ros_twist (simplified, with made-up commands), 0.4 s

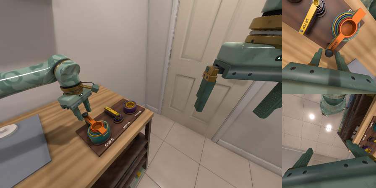R 383 -150 278, 0 0 -100, 0 100 0, 110. L 473 317 100, 0 0 -100, -100 6 0, 43. Base. Camera 207 14 413, 82 13 -55, 15 -99 0

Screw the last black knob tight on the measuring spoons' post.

right_twist: {linear: {x: 0.000, y: 0.000, z: 0.000}, angular: {x: 0.00, y: 0.00, z: 0.00}}
right_gripper: {position: 0.110}
left_twist: {linear: {x: -0.063, y: 0.103, z: 0.069}, angular: {x: 0.00, y: 0.00, z: 0.13}}
left_gripper: {position: 0.043}
cmd_vel: {linear: {x: 0.000, y: 0.000}, angular: {z: 0.000}}
